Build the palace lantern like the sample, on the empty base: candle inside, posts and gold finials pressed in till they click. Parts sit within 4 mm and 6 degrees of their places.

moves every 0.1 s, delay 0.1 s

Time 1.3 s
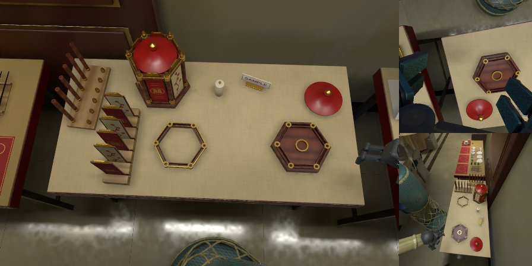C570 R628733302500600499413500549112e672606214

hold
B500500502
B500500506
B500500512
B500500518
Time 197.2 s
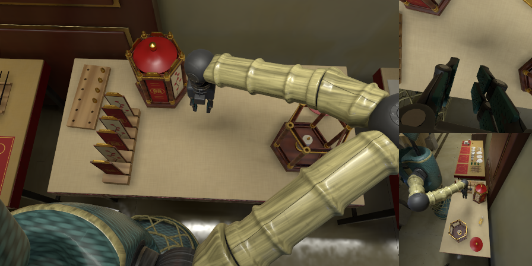C570 R491739360502600500599498486032e580629301

R439500521
R440501521e456499544
R439501522
R440501521
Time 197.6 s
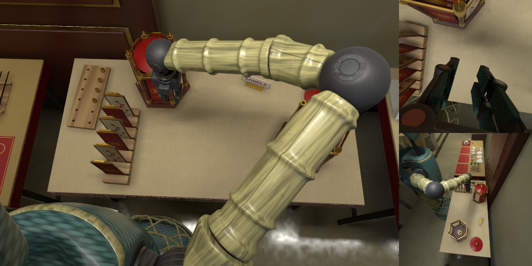C570 R461740370502600500599498486032e560627321

R439500521
R440500520
R440500520
R440501521
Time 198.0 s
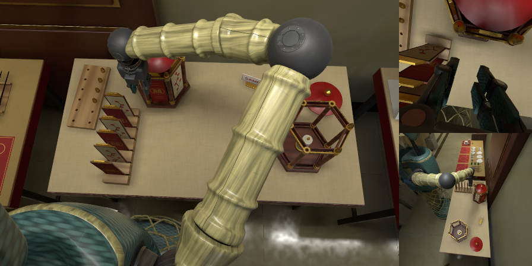C570 R439740377502600500599498486032e537628335

R439501521e449511526
R440501521
R441504521
R443512520
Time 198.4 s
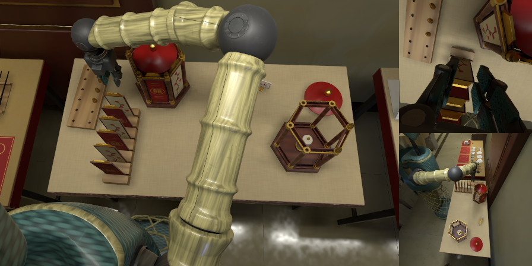C570 R413741386502600500599498486032e514633346

R445521519
R450533518
R459543516
R468551512
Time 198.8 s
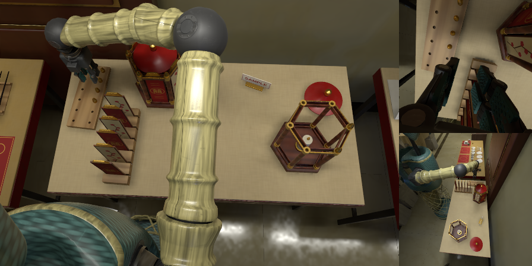C570 R392754393502600499599498486032e492645352

R476556510
R483559508
R489562506
R494560504
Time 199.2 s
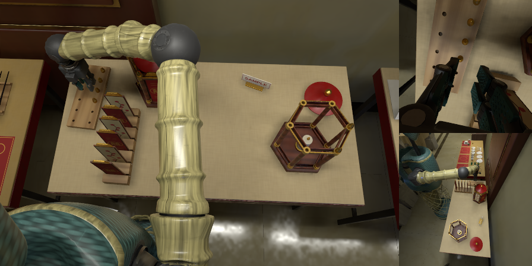C570 R383782396502600499599498486032e480663356

R498557502
R500550501
R501542501
R502531501
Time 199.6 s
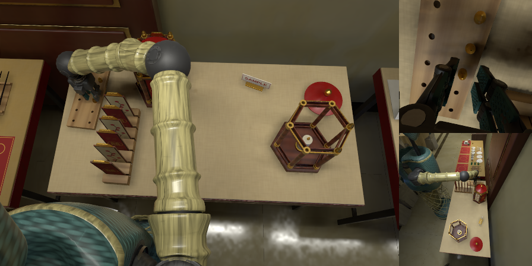C570 R382800397501600500599499486032e475678356

R502522501
R500512501
hold
R501506500
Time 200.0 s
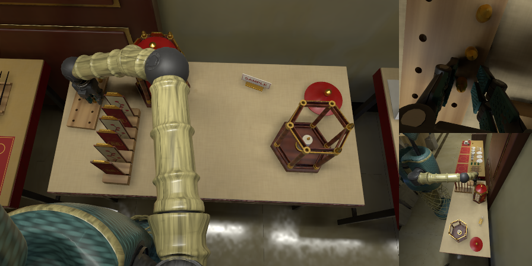C570 R382805397501600500599499486032e474682356

hold
hold
R501501500
R501493500
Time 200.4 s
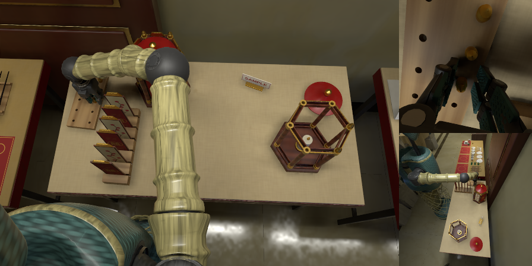C570 R383805397501600500599499486032e474682356

R500484500
R500476500
R500479499
R500488500
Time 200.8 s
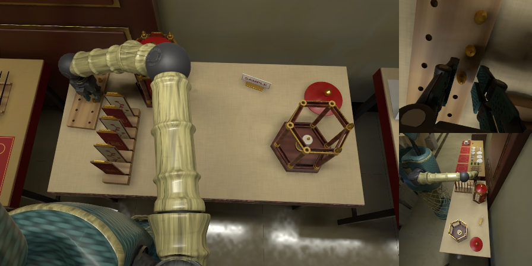C570 R383797397501600501599499486032e476676356

R500496500
hold
hold
hold
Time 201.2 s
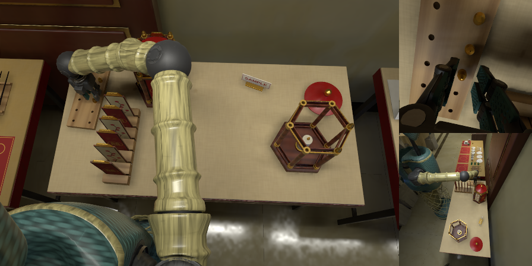C570 R382796397501600500599499486032e476675356

hold
R501500500
R502500500
hold
hold
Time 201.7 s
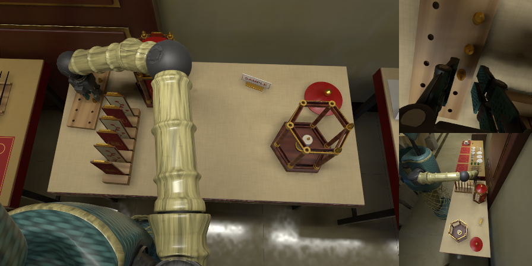C570 R383796397501600500599499486032e476675356

hold
R496505495500499500500
R494510491
R495516493
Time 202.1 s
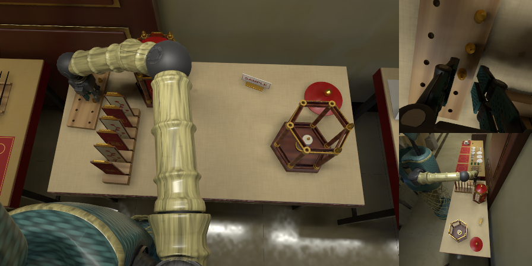C570 R382799395501600500599499487032e475676356

R498519498
R500517499
R500512500
hold
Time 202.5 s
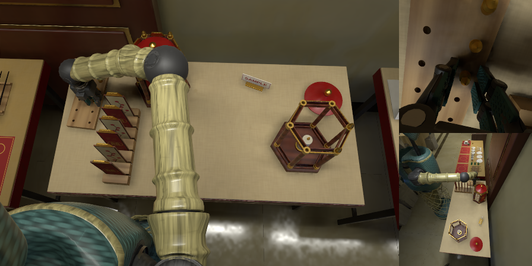C570 R381805394501600500599499487032e473681356

hold
R500502499
R500501499
hold
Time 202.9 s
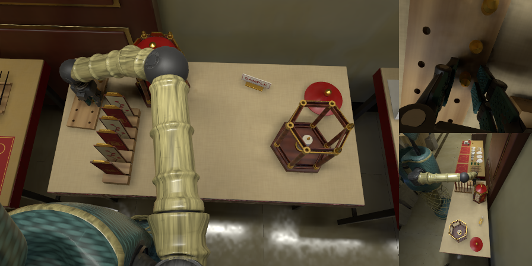C570 R381805394501600500599499487032e474681356

hold
R499500499500500500468
hold
hold
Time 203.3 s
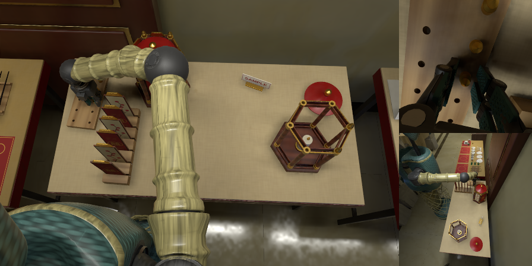C570 R381805394501600500599499487014e474681356

R500500499
hold
hold
R500494499
R500482499
